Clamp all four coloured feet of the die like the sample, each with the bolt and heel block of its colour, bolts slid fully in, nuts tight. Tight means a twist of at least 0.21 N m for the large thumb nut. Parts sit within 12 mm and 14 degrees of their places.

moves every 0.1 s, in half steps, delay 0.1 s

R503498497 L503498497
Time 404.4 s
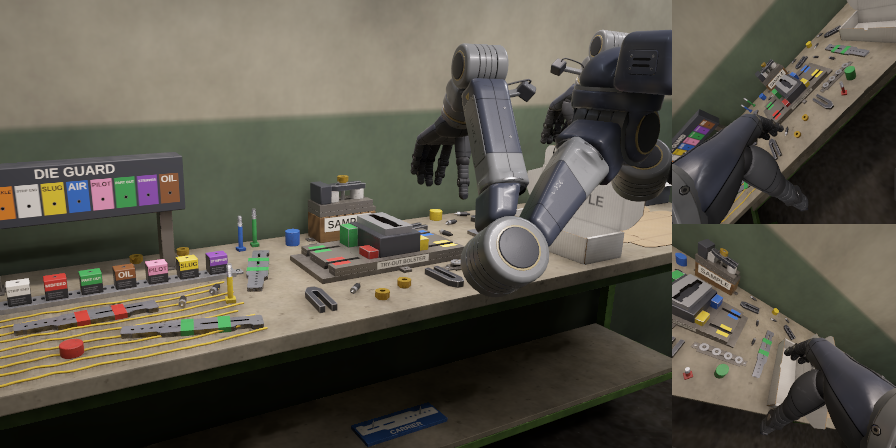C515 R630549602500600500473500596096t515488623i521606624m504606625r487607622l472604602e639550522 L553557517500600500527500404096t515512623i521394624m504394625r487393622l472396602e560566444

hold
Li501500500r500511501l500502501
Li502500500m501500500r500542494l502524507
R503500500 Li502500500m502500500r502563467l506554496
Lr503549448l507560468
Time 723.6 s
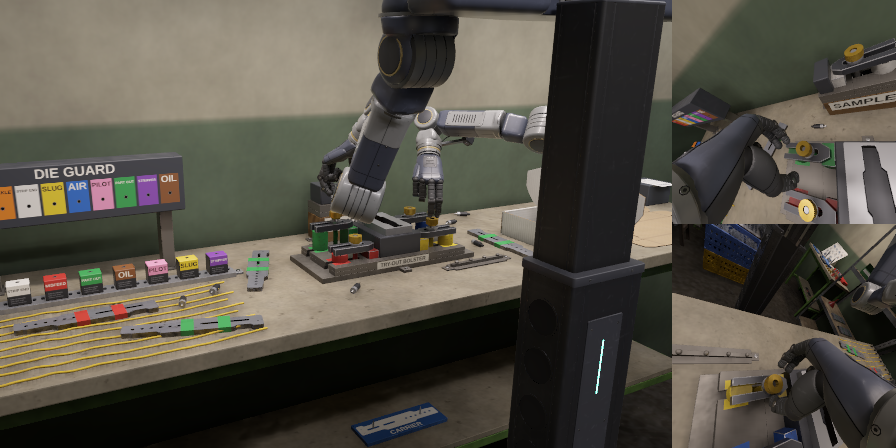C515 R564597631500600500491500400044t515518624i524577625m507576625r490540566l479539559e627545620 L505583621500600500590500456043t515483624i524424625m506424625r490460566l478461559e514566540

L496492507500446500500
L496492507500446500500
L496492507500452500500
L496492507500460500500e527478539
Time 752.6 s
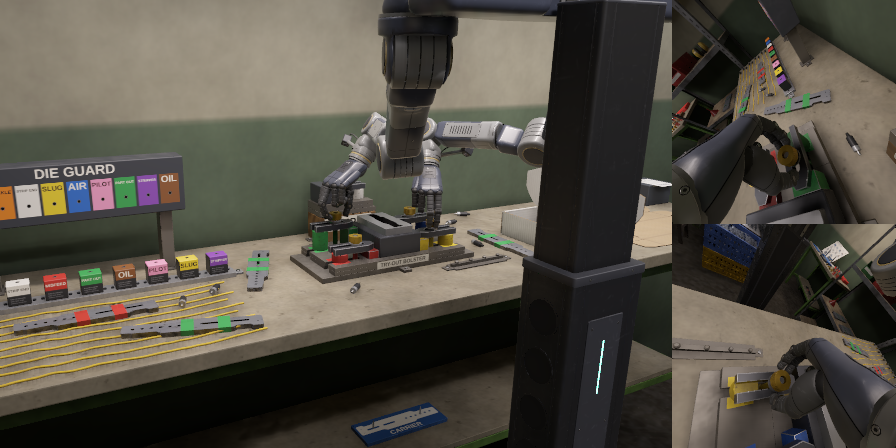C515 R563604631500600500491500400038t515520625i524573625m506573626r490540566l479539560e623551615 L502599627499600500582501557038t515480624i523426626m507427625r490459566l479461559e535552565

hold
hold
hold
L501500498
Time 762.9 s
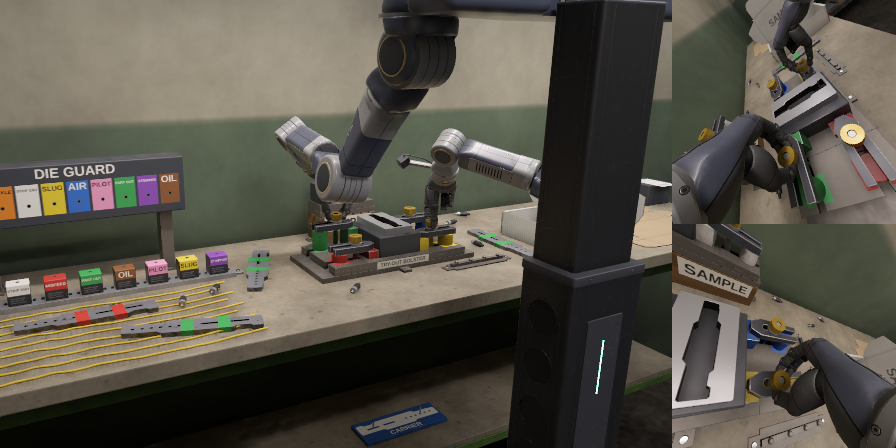C515 R563605630499600500513500599022t514528624i524566626m506564625r490542556l478542551e631576571 L501599627500600500413500451022t515472624i523434625m506436625r490457556l478458551e506560545

R499498497500576500500 L499496497501578498500
R499496497500538500500 L499496497501538498500
hold
hold
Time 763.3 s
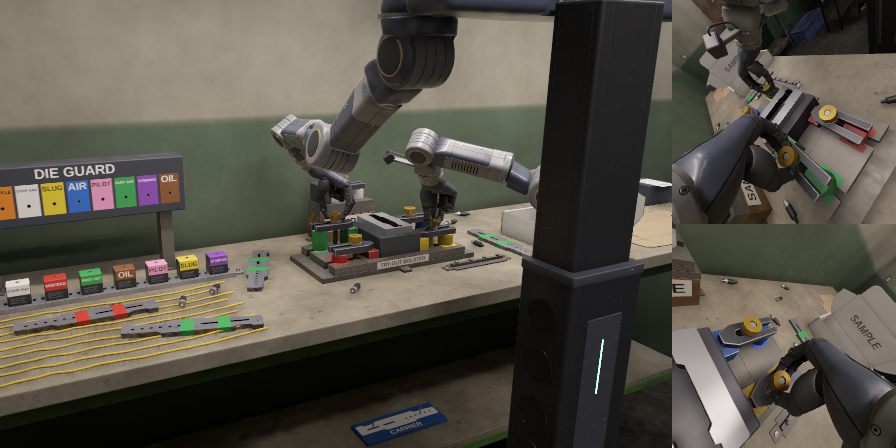C515 R563604631499600500555500584022t513528624i524565626m506565625r490543556l478542551e622572584 L501599627501600500400501493022t515472624i523434625m506436625r490457556l478458551e501547558

Rt506520494r500501500
hold
L502496496
R501496498 L505494496t500480494
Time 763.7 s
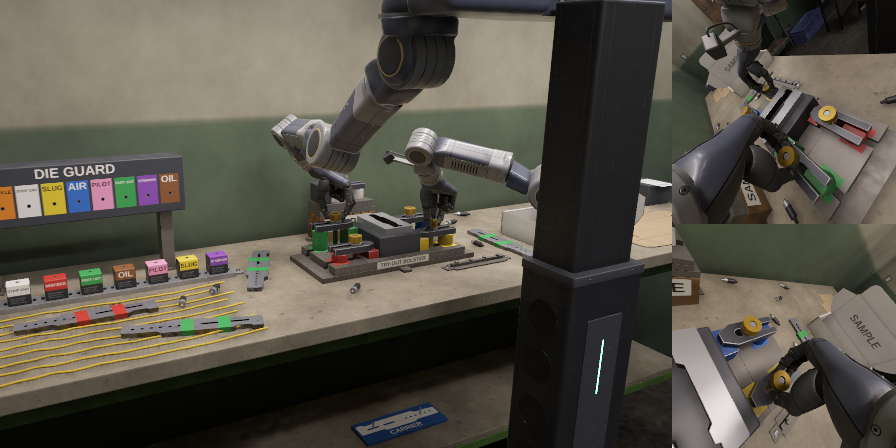C515 R563604630500600500554500584022t514528624i524566626m506564625r490543556l478542551e621572584 L501599627500600500400500493022t515472624i523434625m506436625r490457556l478458551e501547558

hold
hold
Rt504517495i498490497m500494498 Lt500483495i499510497m500508497
R501494498500498500500t501506499i499496499m500498499 Lt500493498i500504499m500503499
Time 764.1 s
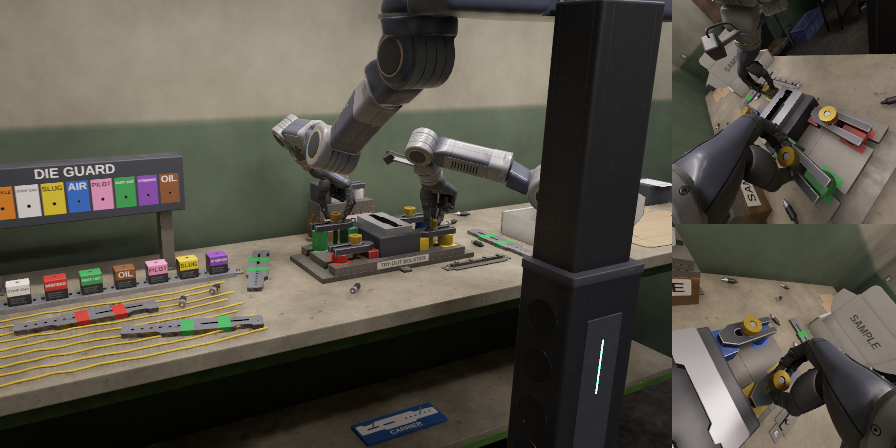C515 R563604630500600500554500584022t514528624i524566626m506564625r490543556l478542551e622572584 L501599627500600500400500493022t515472624i523434625m506436625r490457556l478458551e501547558

Rt500499500i500501500m500501500 Lt500501500i500499500m500499500
R501496498500494500500t500498500i500502500m500502500 L502496496500494500500t500502500i500498500m500498500
R501498498500462500500t500497500i500503500m500503500 L502496496500460500500t500503500i499497500m500497500
R502500496500424500500t500497500i500504500m500504500 L502500496499422502500t500503500i500496500m500496500
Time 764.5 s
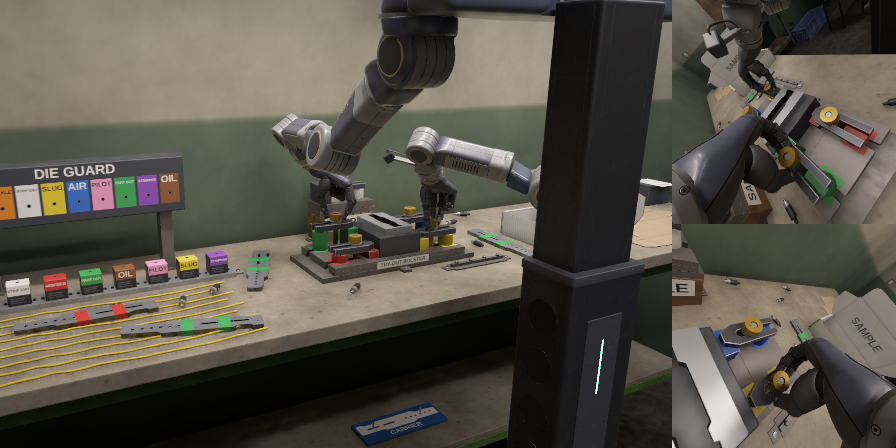C515 R563604631500600500549500587027t514525624i524568626m506567625r490543556l478542551e622572584 L501599627500600500401500487027t514475624i524432626m506434626r490457556l478458551e501548557

R503500495500406500500t501495500i500506500m500506500r500500503l500499501 L503500495500406500500t501505500i500495500m500493500r500500503l500500502
R503498495500406500500r500498506l501498505 L503498495500404500500r500503506l500501503
R504500497500408500500t501498500i500502500r500499504l500499504 L502498496500406500500t500502500r500501504l501502506
R503500499502408501500r500498505l501498504 L502498501500408500500r500502505l500501504
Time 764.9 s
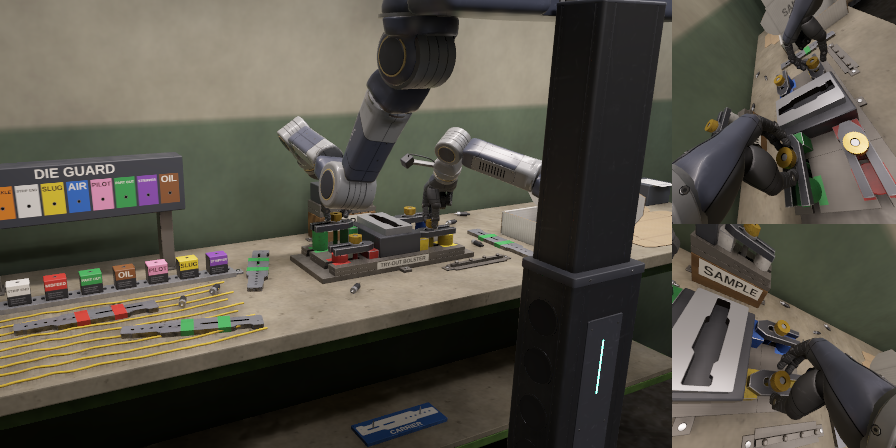C515 R563604630500600499484501599038t515520624i524574626m506573625r490542560l478540554e632576568 L501599626500600500432500427037t515480624i523427626m506427626r490459560l478459554e508563542

R502500501502410501500r500499504l501498503 L502500501500408500500r500501505l500500503
R502500501502410501500r500498503l501499503 L503500499500406500500r500502503l500500502
R502500501502406501500r500500502 L504498497500406500500r500500502
R503498499502402501500r500500502 L504498500500404500500
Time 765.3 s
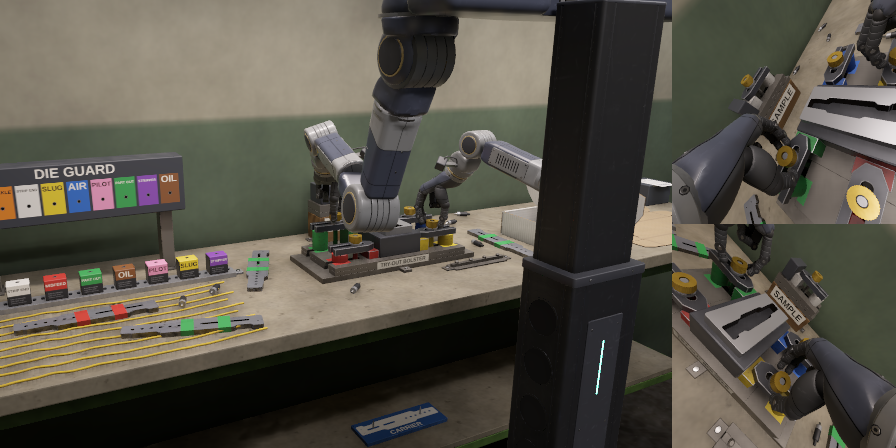C515 R563604630500600500426501567038t515520624i524574626m506573625r490540564l479538558e632577558 L502599626500600500495500400038t515480624i523427626m506427626r490460565l478460558e519571532

R503498499500400500500l500500501e530488593 L504498502499398502500l501500501e548506503
R503500499500398500500 L503500499499396502500
R504502500498396499500 L503500499499396502500l500501501
R501500498498394499500 L500500500500394500500l500501501
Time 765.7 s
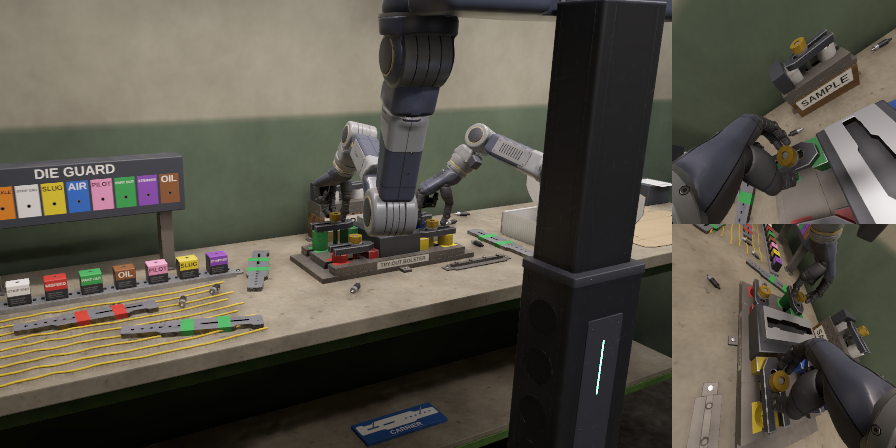C515 R564604631500600501400500498038t515520624i524574626m506573625r490540566l479539559e637574575 L502599626500600500564500423038t515480624i523427626m506426626r490460566l479460559e528573531

R499498497498394499500 L500498500500392500500
R500498496500392500500 L501498498499390502500
R499498497499392502500 L501498498497390501500
R499498497500394500500 L501498498498390499500
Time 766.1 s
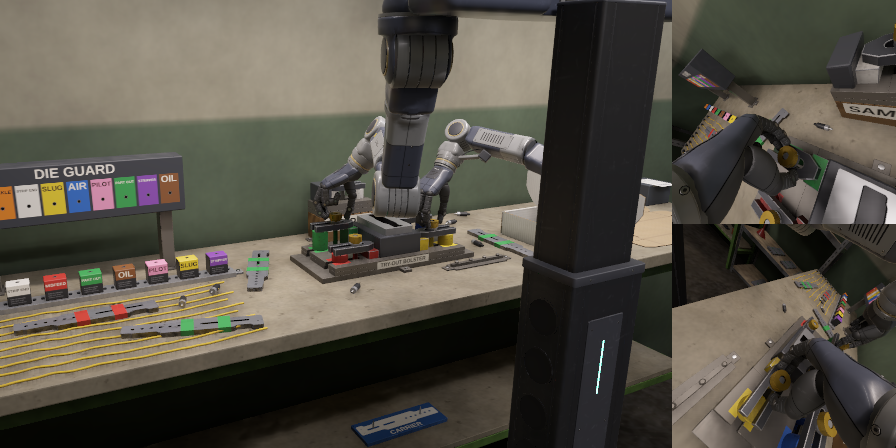C515 R564604631500600501432501427038t515520624i524574626m506573625r490540566l479539559e636564600 L502599627500600501600500493038t515480624i523427626m506426626r490460566l478461560e532567545

R499498497500394500500 L501498498500390500500
R499498497500420500500 L502496496500420500500
R499496497500464500500 L503496495500464500500
hold
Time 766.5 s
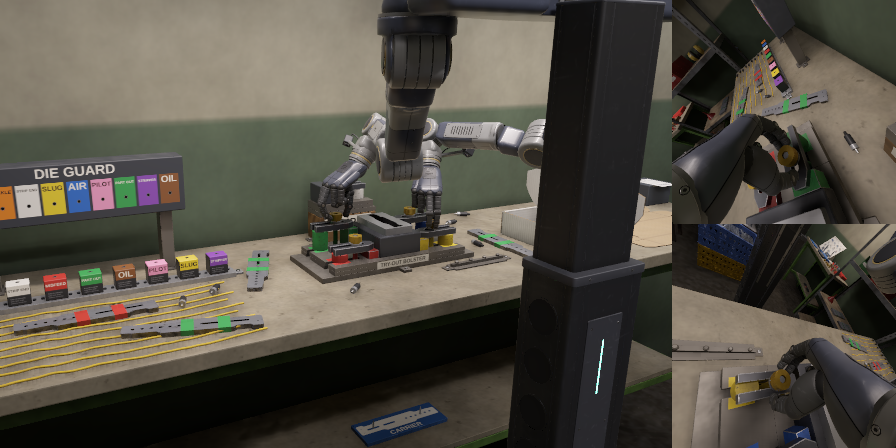C515 R563604631500600500490500400038t515520624i524574626m506573625r490540566l479539559e624552614 L502599627500600500583500556038t515480624i523427626m506426626r490460566l478461560e535553563

hold
L499498497
hold
R498502499
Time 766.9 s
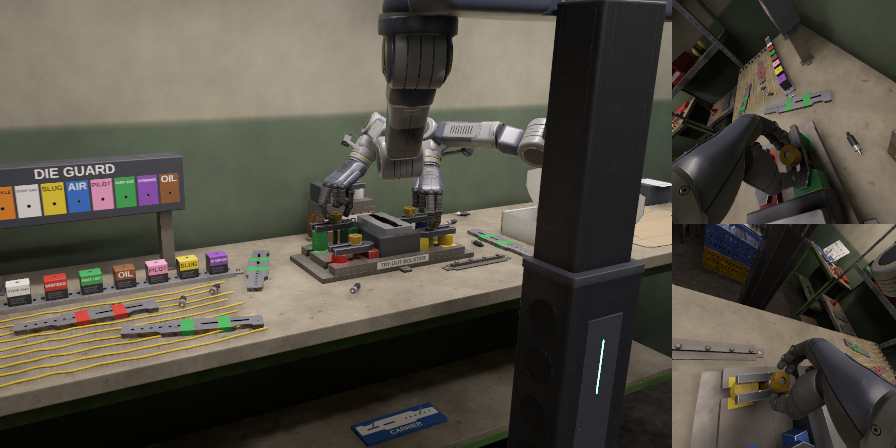C515 R564604631500600500491500400038t515520624i524574626m506573625r490540566l479539559e623551614 L502599627500600500582500557038t515480624i523427626m506426626r490460566l478461560e535552564

R496502498
hold
R500500496
hold
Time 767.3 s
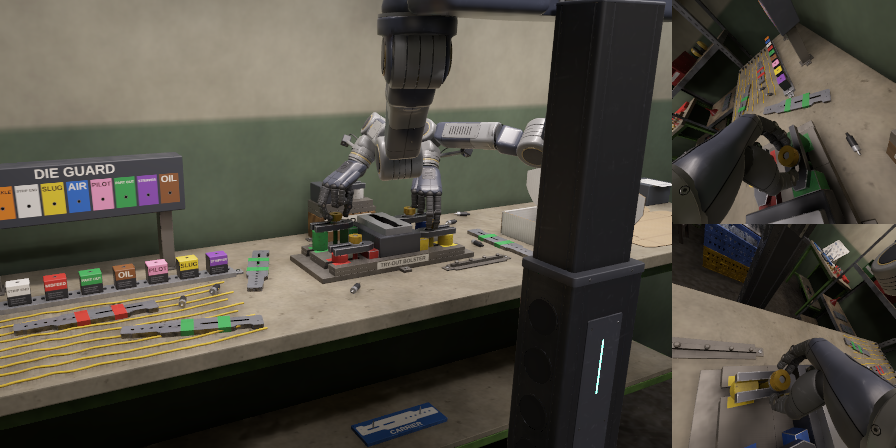C515 R563604631500600500491500400038t515520624i524574626m506573625r490540566l479539559e623551614 L502599627500600500582500557038t515480624i523427626m506426626r490460566l478461560e535552564

hold
R501498498t500505500i500493499m500495500 L498500499t500495500i500505500m500506500
R501496498500498500500 L496502498500498500500
Ri500494500m500495500 Li500506500m500506500
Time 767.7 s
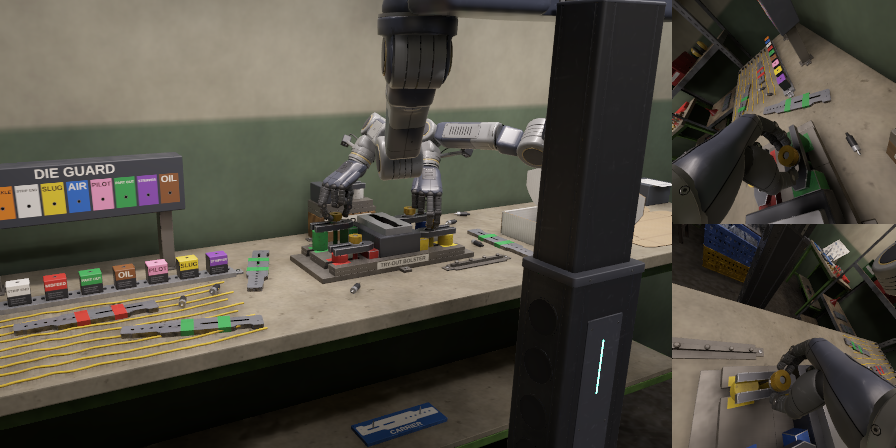C515 R563604631500600500491500400032t515523624i524570625m506571625r490540566l479539559e623551614 L502599627500600500582500557033t515477624i523429626m506430626r490460566l478461560e535552564

R500498496500498500500t500504500i500495500m500495500 L499500497500498500500t500496500i500506500m500506500
Ri500495500m500495500e499492506 Lt500496500i500506500m500506500
R499500497500508500500t500499500i500499500m500499500 L499498497500508500500t500497499i500502499m500502499
R500500500500544500500t500508498i499497499m500497498r500500499l500501500 L499500497500546500500t501488497i499505498m500504497r500500498l500500498
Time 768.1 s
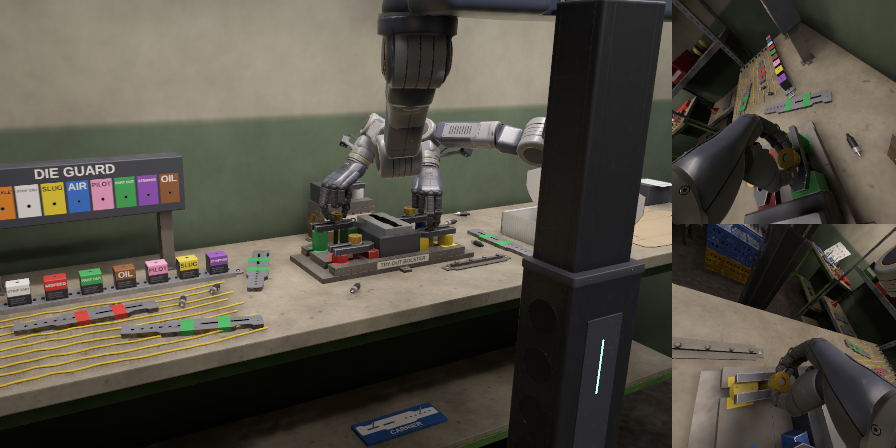C515 R563604631500600500492500400026t515525625i524565626m506566626r490540566l479539559e623551615 L502599627500600500581500558026t515475625i524434626m506435626r490460566l478461560e535551565

R502500496500582500500t501517496i498493498m500494497r500500497l501501498 L499500497500584500500t502480494i499508497m500507496r500500497l501500497
R502498496502602501500t502522494i498490497m500490496 L503498495500602500500t502479494i499509498m500510496r500500497
R502498496502606501500t503520494r500500497l501500497 L503498495500608500500t501480494i499509497m500511496r500500497l501499497
R500498496500608500500t503520494i499488497m499488496r500500497e541558409 L500498496500610500500t499483495m500510496r500500497
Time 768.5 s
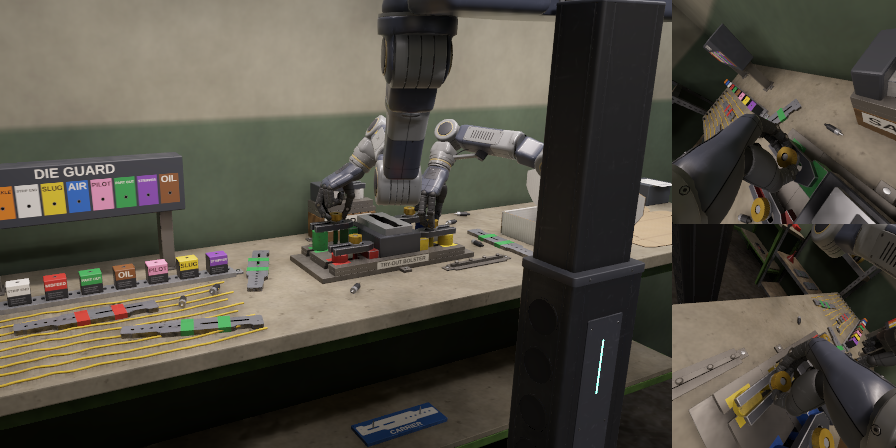C515 R563604631500600500444500417023t514527624i524565625m507566625r490540564l479539558e633559606 L502600627500600500599500510023t517472624i524435625m506434625r490460563l479461557e533563552

R499498497500608500500r500500497l500500498 L499498497501610498500t499481494i498510497m500511496r500500497l500500498
R499498497500604500500r500500497l500500498 L499498497501608498500r500500497l500500498
R499498497500602500500 L497498496500606500500l500499498
R499498497500602500500r500501497l500501498 L497498496502604501500r500499498l500499498e475508466
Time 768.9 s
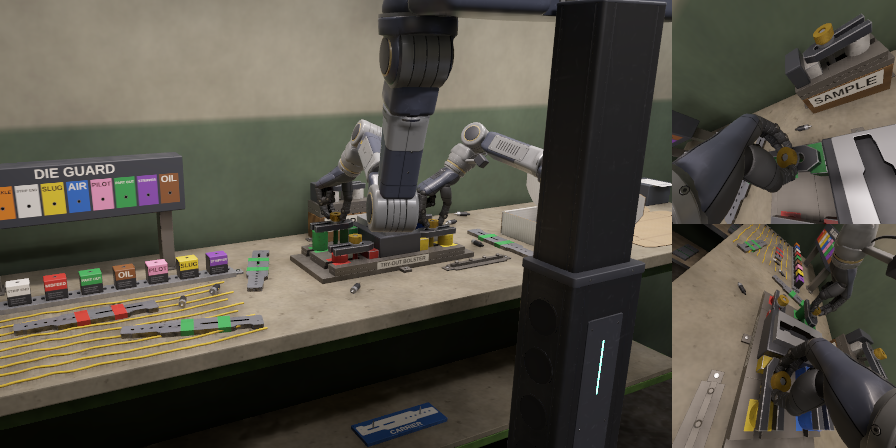C515 R563604631500600500400500492022t515527624i525564626m506566625r490540560l479539554e638572583 L502600627500600499569499427022t516473624i524435625m506435625r490460559l479460554e529572534

R501498498500602500500 L498498499503602499500e455498483
R502498496501600498500 L498498499501600498500r500499498l500499498
R501498498501596498500r499501498l500501498 L496498498499598497500
R501498498500592500500 L498498499499596497500
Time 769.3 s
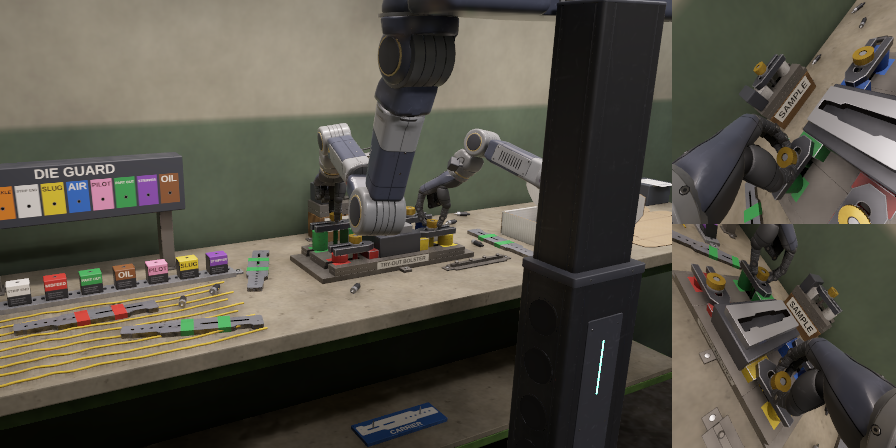C515 R563604630500600500422500563022t514527624i525564626m506566625r490541558l479540553e633576561 L502600626499600500500500400022t516473624i523435625m506435625r490459557l478459552e522572530

R501498498500590500500 L498498499501594498500t499481494r499498499
R500500496499590497500t504521494r500502499 L499498497501592498500
R501500498499592497500 L499498497498594499500
R501500498500594500500 L498498499498594499500
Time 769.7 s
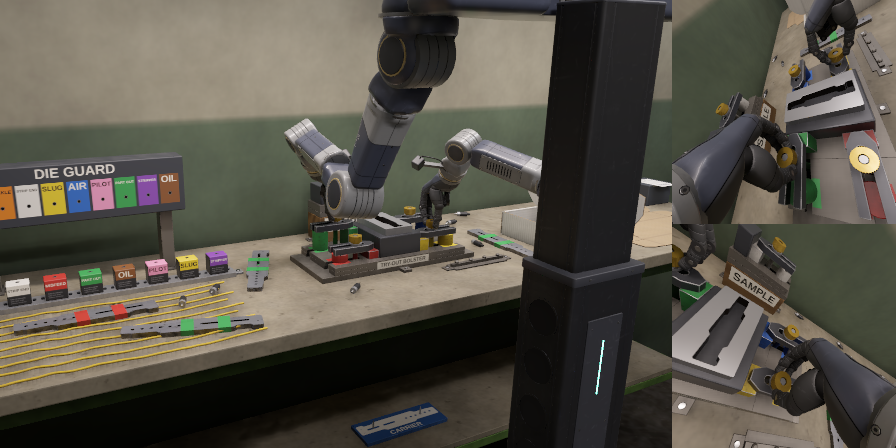C515 R563604630500600499478501598022t514528624i525564626m506566626r490543556l478541551e632576561 L501600627500600500436500423022t516473624i523435625m506435625r490457556l478458551e512566538

R501498498501596498500 L498498499501596498500
R501498498499598497500 L499496497501598498500
R501498498500578500500e446476573 L499496497500576500500
R500496496500538500500 L501496498500538500500t498481494i499509497
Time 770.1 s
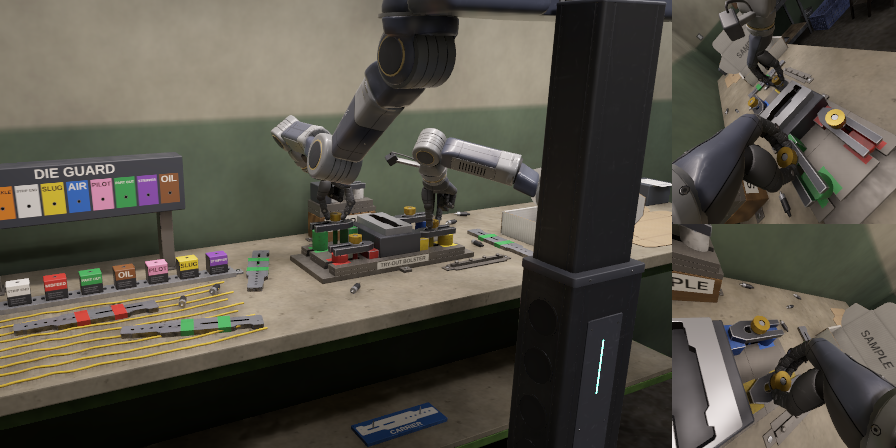C515 R563604631500600500546500589022t514528624i525564626m506566626r490543556l478541551e625573581 L501600627500600500401500484022t516472624i523435625m506435625r490457556l478458551e502552554

hold
hold
R502498496t505515496i498492497m500490496 Lt498486496i499507498m500508497
Rt501505499i499497499m500496499 Lt499495499i500502500m500503499
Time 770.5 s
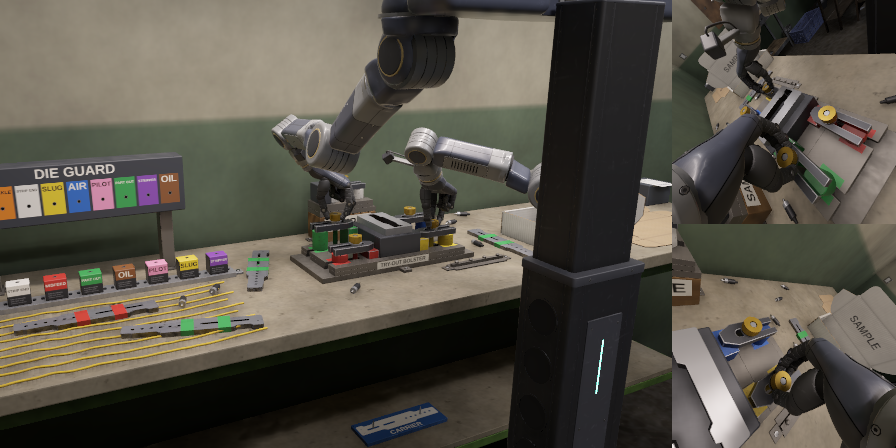C515 R563604630500600500554500584022t514528624i525564626m506567626r490543556l478541551e622571585 L501600627500600500400500493022t516472624i524435625m506434625r490457556l478458551e501547558

Rt500499500i500501500m500501500 Lt500501500i500499500m500499500
R502498496500494500500t500498500i500502500m500502500 L501496498500494500500t500502500i500498500m500498500
R504500497500460500500t500497500i500503500m500503500 L501498498500460500500t500503500i500497500m500497500
R504500497497424501500t500496500i500503500m500503500 L500500496500424500500t500504500i500496500m500496500
R504498497499408502500t501494500i499508500m500505500r500498504l500500503 L501500494500408500500t499504500i499495500m500495500r500502504l500501504
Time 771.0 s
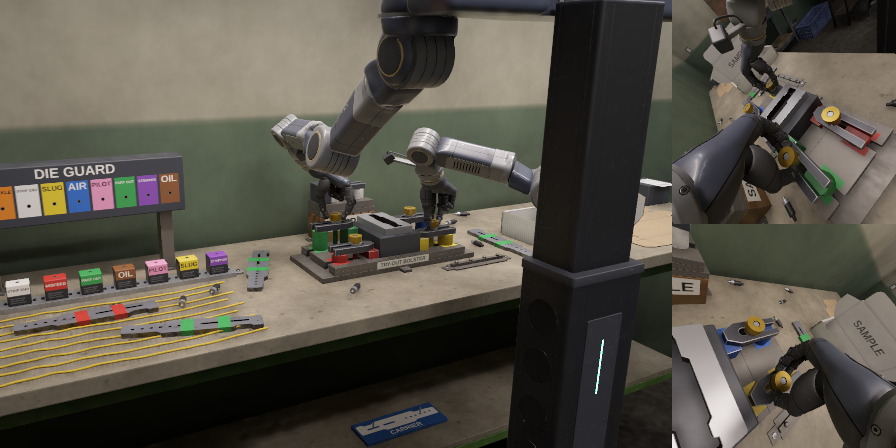C515 R563604630500600500543500590028t514526624i525567626m506570626r490543556l478541551e624572583 L501599627500600500402500481028t517475624i524432625m506432626r490457556l478458551e501550555

R502498496502406501500i499506499m500503499r500499503l500499503 L503498495500406500500t499503500i499495500r500501504l500501503
R501498498502408501500m500501499r500498506l501498506 L504498497500408500500i500497500r500502507l501502506
R502498501502410501500t501499500r500499504 L503498499500410500500l500500503
R501498503502410501500r500500504l500500503 L502500501500410500500i500501500r500501505l500500503
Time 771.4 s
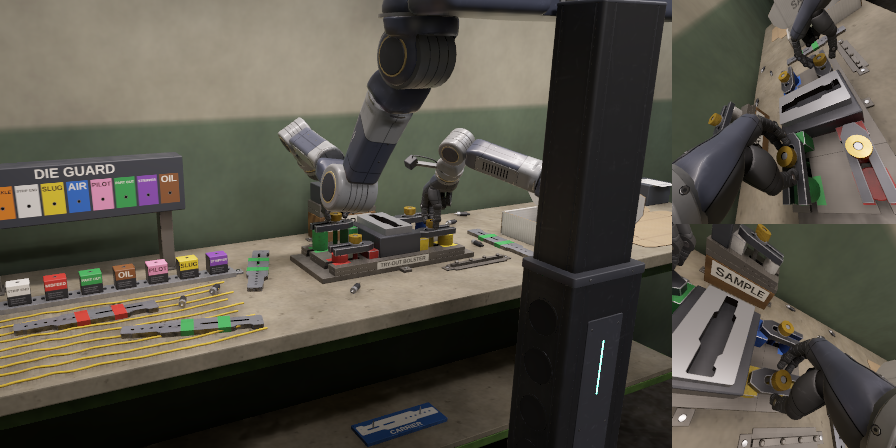C515 R563604630500600499476501597039t514520624i524574625m506574625r490542560l478540555e633576563 L501599626500600500437500422037t516479624i524426625m506427626r490459561l478460555e510565539

R502498501502408501500r500500502l500500502 L503500499500408500500r500500502
R504500502502406501500i500499500r500500502l500500502 L503498499500406500500r500500502
R504500502502400501500e525494568 L504498500500402500500l501500501e551514484
R503500499500392500500r500500502 L504498500499394502500e563508504
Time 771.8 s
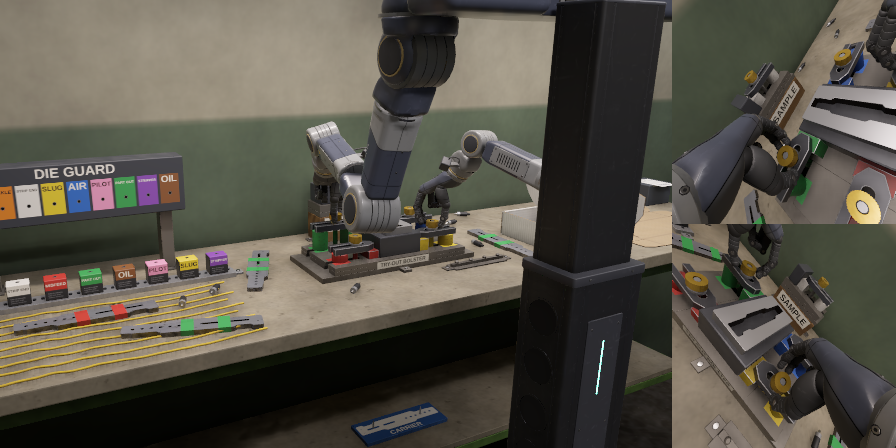C515 R563604630501600500420501560039t515520624i524574625m506574625r490541564l478539559e632576560 L501599626501600500501500400037t516479624i524427625m506427626r490460565l478460558e521572530

R504500500500414500500r500499501 L503500499499414502500e553502515
R503498499499458502500r500499501 L503500499500458500500l500501501
hold
hold
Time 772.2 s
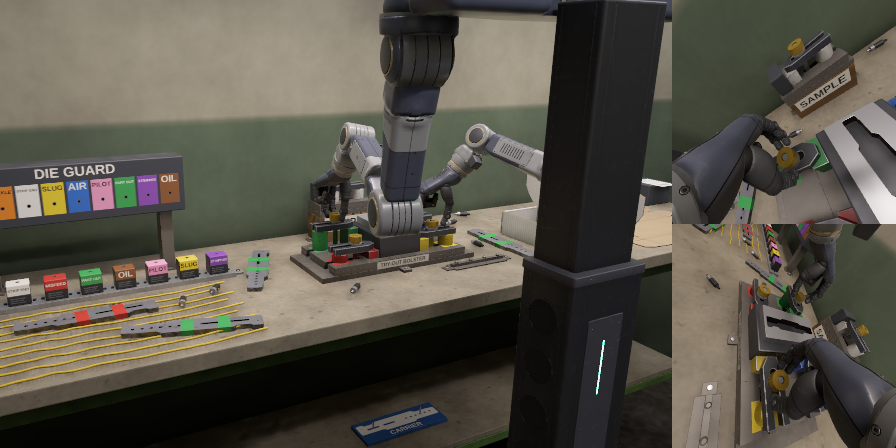C515 R564604631500600500400500507038t515520624i524573625m506574625r490540566l478539559e638574576 L502599627500600501555500416037t516479624i524427625m506427626r490460566l479460559e530573531

hold
hold
L503500499499500502500
R503500499500498500500 L503502499
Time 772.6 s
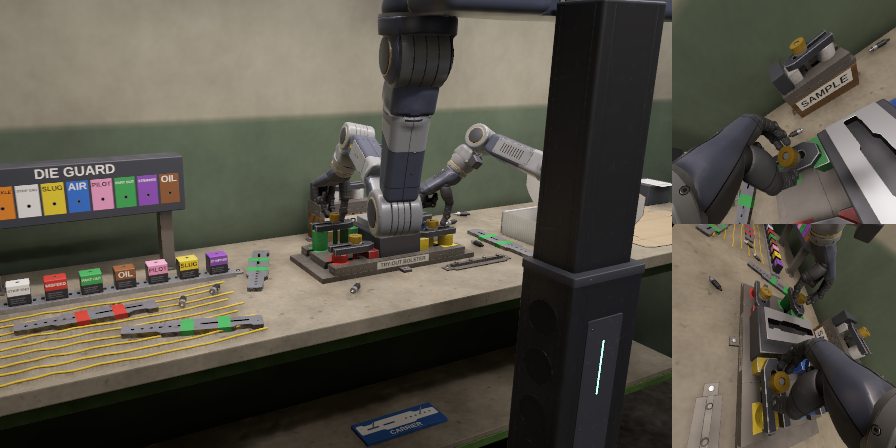C515 R563604630500600500400500507038t515520624i524573625m506574625r490540566l478539559e638574576 L501599626500600501555500416037t516479624i524427625m506427626r490460566l478461559e530573531

hold
L501502498
hold
hold
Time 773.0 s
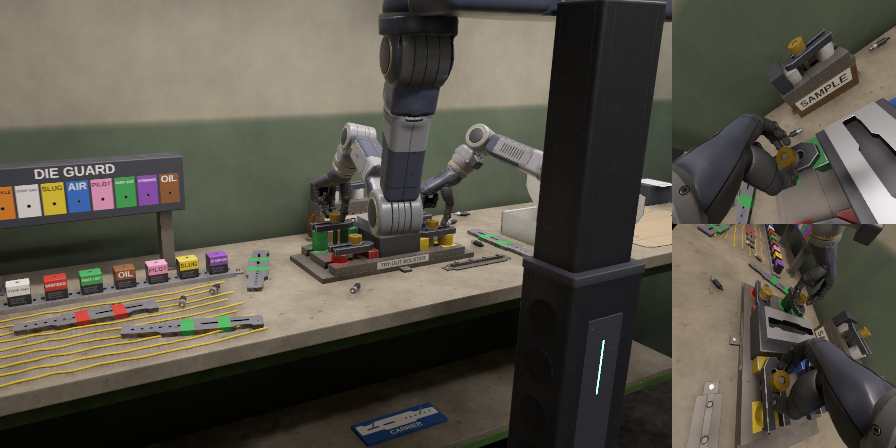C515 R564604631500600500400500506038t515520624i524573625m506574625r490540566l478539559e638574576 L502600627500600500555500417037t516479624i524427625m506427626r490460566l478461559e530573531

R502500496t500504500i500497500m500496500 L499496497t499497500i500504500m500505500
Rt500505500m500495500 L498494499500498500500t499496500i500505500
Ri500496500m500495500 Li500505500m500506500
R499500497500498500500t500504500i500496500m500495500 L499498497t500497500i500505500m500506500
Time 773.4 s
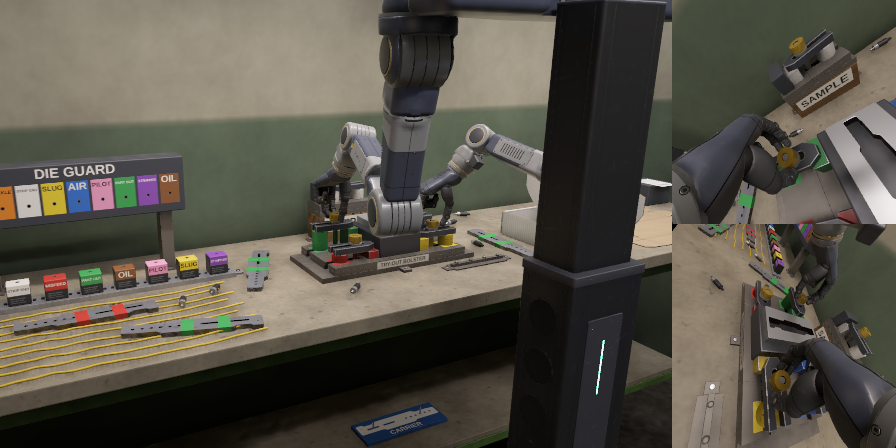C515 R564604630500600500400500506031t515524624i524570625m506569625r490540566l478539559e638574576 L501599627500600500556500417030t515476624i524431625m506431626r490460566l478461559e530573532

R499500497500500500500t500504500m500495500 Lt500497500i500505500m500506500
Rt500504500i500496500m500500499 L499500497501502498500t500501500i500505500m500501499
R501498498t500505499i499499500m500497499 Lt501493499i499503499m500504498
R501498498500504500500t502519494i498492498m499490496r500500498l501500498 L502500496500504500500t502479494i499509497m499510496r500500497l501500498
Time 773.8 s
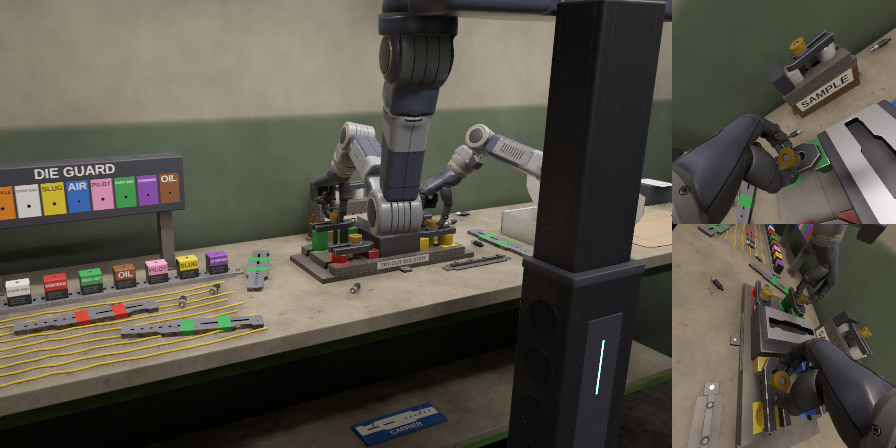C515 R564604630500600500400500506026t515526625i524567625m506568625r490540566l478539559e638574576 L501599627500600500555500417026t515476624i524435626m506435625r490460566l478461559e530573532

R501500498500530500500t503530489i498486496m499484494r500500497 L502498496500530500500t503468489i498514495m499515494
R501498498500560500500t502524492i499489497m499487495r500500497l501500497 L502498496500560500500t502476492i498512496m500511495r500500497l501499497
R502498496501574498500t504526490i498487496m500487495r500500497 L501498498500572500500t502475491i498514495m500512495r500500497
R501498498501574498500t507529488i497486495m500485493r500500497l500500498 L501498498500574500500t502473491i498516495m500513495l501499498
